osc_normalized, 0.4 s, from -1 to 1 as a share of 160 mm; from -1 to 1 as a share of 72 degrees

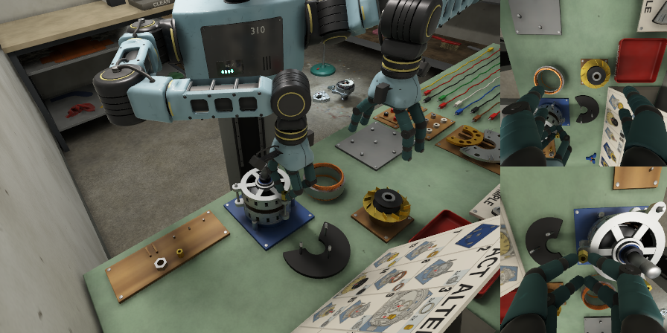R 435 51 124, 0 0 -100, -88 -47 0, 11, tips 18 -14 129, 19 13 130, -19 7 128, -19 -7 128. L 423 241 220, 0 0 -100, 87 49 0, 110, tips 19 63 131, 19 -63 131, -19 -63 131, -19 63 132. Base. Camera 917 -51 611, -76 3 -65, 11 99 -9

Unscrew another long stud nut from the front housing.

[0.086, 0.008, 0.001, -0.002, 0.003, -0.613, 0.55, 0.003, -0.031, 0.015, 0.000, 0.042, 0.003, 0.000, 0.067, 0.020, 0.000, -0.072, 0.022, 0.000, 0.003, 0.000, 0.000, 0.000, 0.000, -0.97, 0.000, 0.000, 0.000, 0.000, 0.000, 0.000, 0.000, 0.000, 0.000, 0.000, 0.000, 0.000, 0.000, 0.000, 0.000]
